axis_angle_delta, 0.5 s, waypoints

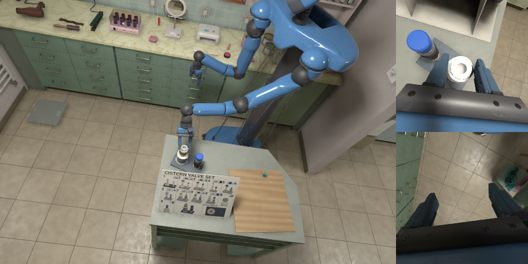R 335 -390 935, 0 0 -100, 0 100 0, 94. L 723 148 1038, 28 55 -79, 89 -46 0, 48. Base. Camera 1170 714 2287, -38 -41 -83, -86 49 15

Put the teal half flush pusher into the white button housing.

right position: 0.0 0.0 0.0; rotation: 0.34 -0.35 0.87 0.4
left position: -5.9 2.4 2.4; rotation: -0.28 -0.11 0.95 6.0; gripper: 2.7
base: 0.0 0.0 0.0
